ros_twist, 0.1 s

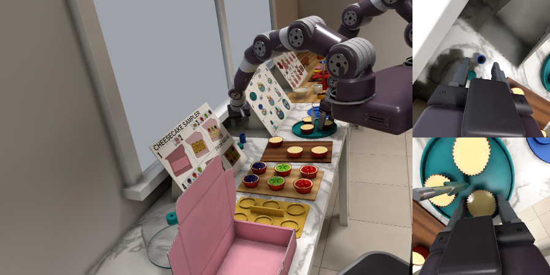R 458 -148 33, 29 3 -96, 10 -99 0, 69. L 653 192 100, 40 -24 -88, -50 -86 0, 52. Base. Camera -563 995 686, 82 -42 -39, -51 -84 -17

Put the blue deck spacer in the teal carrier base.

right_twist: {linear: {x: 0.023, y: -0.023, z: 0.111}, angular: {x: -0.04, y: -0.02, z: -0.04}}
right_gripper: {position: 0.069}
left_twist: {linear: {x: 0.036, y: -0.034, z: -0.076}, angular: {x: 0.00, y: 0.00, z: 0.00}}
left_gripper: {position: 0.052}
cmd_vel: {linear: {x: 0.000, y: 0.000}, angular: {z: 0.00}}
